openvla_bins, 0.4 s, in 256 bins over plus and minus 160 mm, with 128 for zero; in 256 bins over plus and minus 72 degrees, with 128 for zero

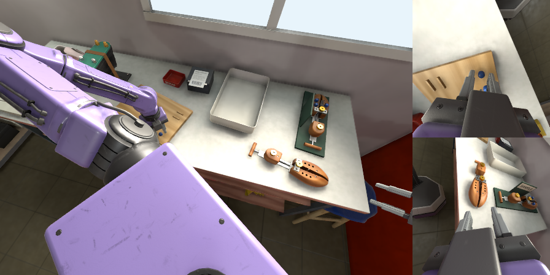R 546 181 547, -61 -23 76, 25 -96 -8, 45. L -205 -26 758, 0 48 87, -86 45 -24, 30. Base. Head 48 61. Camera 702, 0 -48 -88

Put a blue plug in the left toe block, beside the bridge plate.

128 128 128 128 128 128 123 128 130 132 128 128 128 82 128 128 128 128 128
